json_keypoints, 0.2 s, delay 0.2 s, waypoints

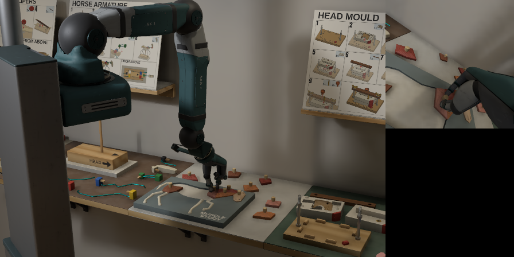R 521 119 41, 1 2 -100, 98 19 1, 5, tips 15 31 124, 16 58 126, 6 44 71. Camera -473 -1338 820, 50 80 -31, 84 -54 -2
{"arm": {"points": [519.4, 115.7, 161.2, 508.2, 116.3, 41.0, 532.9, 121.0, 41.4], "thumb": [15.2, 30.7, 124.4], "index": [16.1, 58.1, 125.8], "middle": [6.5, 43.5, 70.9]}}

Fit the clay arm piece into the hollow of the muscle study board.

{"arm": {"points": [519.1, 115.7, 161.6, 505.1, 115.5, 41.4, 535.5, 121.5, 41.8], "thumb": [15.2, 28.8, 124.4], "index": [15.2, 65.5, 125.9], "middle": [6.5, 43.5, 72.9]}}
